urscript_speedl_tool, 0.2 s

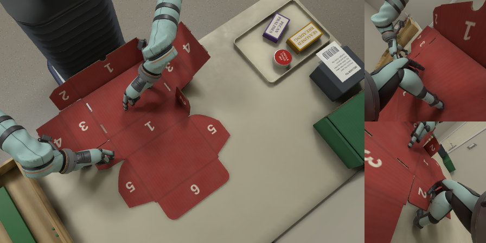R -232 965 162, 13 99 -10, 95 -10 28, 29, tips 13 11 90, 13 68 91, 5 37 62. L -131 955 360, -1 100 -1, 70 2 71, 62, tips 13 12 103, 13 -87 104, 5 -37 62. Base. Camera 966, 1 96 29, 100 -1 0

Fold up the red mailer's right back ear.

speedl(in_tool([0.011, 0.030, 0.005, 0.00, 0.00, 0.00]), a=5) # right
rq_move(164) # right
set_thumb([0.000, 0.000, 0.000]) # right
set_index([0.000, 0.000, 0.000]) # right
set_middle([0.000, 0.000, 0.000]) # right
speedl(in_tool([0.000, 0.000, 0.000, 0.00, 0.00, 0.00]), a=5) # left
rq_move(107) # left
set_thumb([0.000, 0.000, 0.000]) # left
set_index([-0.005, -0.001, 0.002]) # left
set_middle([0.000, 0.000, 0.000]) # left
set_base([0.000, 0.000, 0.00])
